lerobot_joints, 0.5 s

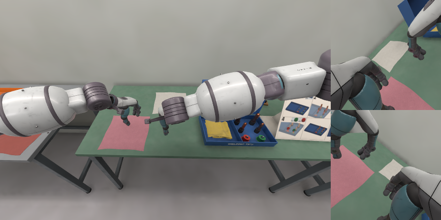R joints 117 33 -114 124 -138 70 -84, 614 4 123, -1 -1 -100, 99 16 -1, 55, tips 21 20 153, 30 95 154, 6 96 154. L joints 94 61 -84 120 53 -56 42, 660 181 140, 1 0 -100, -90 44 -1, 54, tips 21 -21 153, 30 -95 155, 5 -95 154. Torso joints 479. Base. Head 0 44. Camera 198 0 646, 72 0 -69, 0 -100 0
{"right_j1.pos": 117.3, "right_j2.pos": 33.4, "right_j3.pos": -113.8, "right_j4.pos": 123.7, "right_j5.pos": -138.2, "right_j6.pos": 69.9, "right_j7.pos": -84.1, "right_grip.pos": 47, "right_thumb_x.pos": 21.4, "right_thumb_y.pos": 20.0, "right_thumb_z.pos": 153.5, "right_index_x.pos": 30.1, "right_index_y.pos": 95.5, "right_index_z.pos": 154.4, "right_middle_x.pos": 6.2, "right_middle_y.pos": 96.1, "right_middle_z.pos": 154.5, "left_j1.pos": 94.0, "left_j2.pos": 61.0, "left_j3.pos": -83.7, "left_j4.pos": 120.4, "left_j5.pos": 53.0, "left_j6.pos": -55.6, "left_j7.pos": 41.8, "left_grip.pos": 46, "left_thumb_x.pos": 21.3, "left_thumb_y.pos": -20.7, "left_thumb_z.pos": 153.2, "left_index_x.pos": 29.6, "left_index_y.pos": -95.5, "left_index_z.pos": 154.6, "left_middle_x.pos": 5.3, "left_middle_y.pos": -95.4, "left_middle_z.pos": 154.2, "t1.pos": 479.5, "forward.pos": 0.0, "left.pos": 0.0, "turn_left.pos": 0.0, "pan.pos": 0.0, "tilt.pos": 44.0}

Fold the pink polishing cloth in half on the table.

{"right_j1.pos": 112.7, "right_j2.pos": 22.0, "right_j3.pos": -112.6, "right_j4.pos": 113.3, "right_j5.pos": -138.9, "right_j6.pos": 71.6, "right_j7.pos": -80.6, "right_grip.pos": 47, "right_thumb_x.pos": 21.8, "right_thumb_y.pos": 19.7, "right_thumb_z.pos": 153.3, "right_index_x.pos": 30.1, "right_index_y.pos": 95.5, "right_index_z.pos": 154.4, "right_middle_x.pos": 6.3, "right_middle_y.pos": 96.2, "right_middle_z.pos": 154.5, "left_j1.pos": 90.3, "left_j2.pos": 67.4, "left_j3.pos": -84.6, "left_j4.pos": 117.7, "left_j5.pos": 48.1, "left_j6.pos": -51.6, "left_j7.pos": 46.8, "left_grip.pos": 46, "left_thumb_x.pos": 21.4, "left_thumb_y.pos": -20.8, "left_thumb_z.pos": 153.2, "left_index_x.pos": 29.6, "left_index_y.pos": -95.6, "left_index_z.pos": 154.6, "left_middle_x.pos": 5.3, "left_middle_y.pos": -95.4, "left_middle_z.pos": 154.2, "t1.pos": 478.0, "forward.pos": 0.0, "left.pos": 0.1, "turn_left.pos": 0.0, "pan.pos": 0.0, "tilt.pos": 44.0}
